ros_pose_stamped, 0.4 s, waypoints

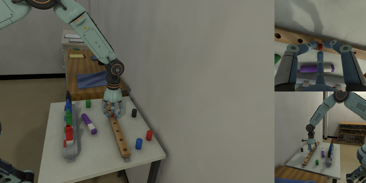R 539 32 38, 1 -1 -100, -24 -97 0, 24, tips 0 -20 146, 17 10 146, -18 10 146. Base. Camera 375 -611 519, 36 81 -46, 93 -35 11
pose: {position: {x: 0.5393, y: 0.0323, z: 0.0378}, orientation: {x: 0.992, y: -0.123, z: 0.005, w: 0.002}}
gripper: {position: 0.0243}
thumb: {thumb_x: 0.0000, thumb_y: -0.0199, thumb_z: 0.1460}
index: {index_x: 0.0174, index_y: 0.0098, index_z: 0.1464}
middle: {middle_x: -0.0178, middle_y: 0.0104, middle_z: 0.1461}
base: {forward: 0.0000, left: 0.0000, turn_left: 0.000}

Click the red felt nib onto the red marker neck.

pose: {position: {x: 0.5393, y: 0.0323, z: 0.0358}, orientation: {x: 0.992, y: -0.123, z: 0.005, w: 0.002}}
gripper: {position: 0.0195}
thumb: {thumb_x: 0.0000, thumb_y: -0.0159, thumb_z: 0.1460}
index: {index_x: 0.0133, index_y: 0.0078, index_z: 0.1464}
middle: {middle_x: -0.0148, middle_y: 0.0084, middle_z: 0.1461}
base: {forward: 0.0000, left: -0.0001, turn_left: 0.000}
